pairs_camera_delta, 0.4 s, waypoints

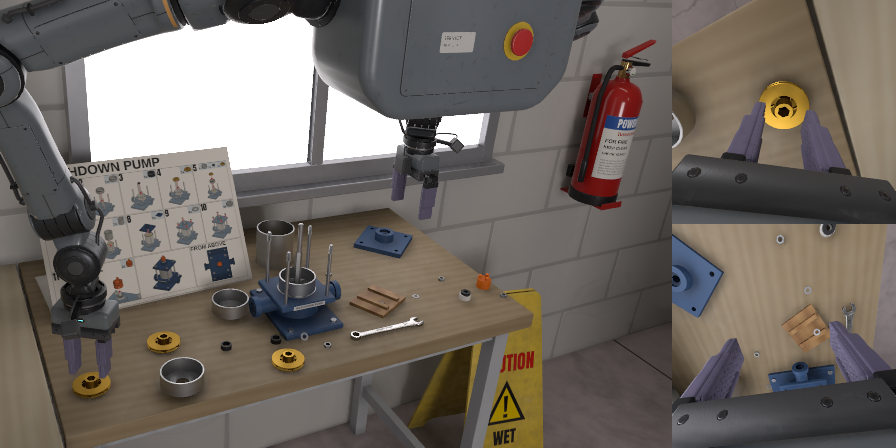R 163 -44 1505, -8 90 43, 48 41 -78, 94. L -414 239 1169, -8 90 42, -99 -12 5, 40. Base. Camera 1570, 9 -90 -42

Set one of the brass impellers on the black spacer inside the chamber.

R: position x=+0 y=+0 z=+0 | L: position x=-1 y=+18 z=+8 rotation rx=+0.0 ry=-0.3 rz=-0.1
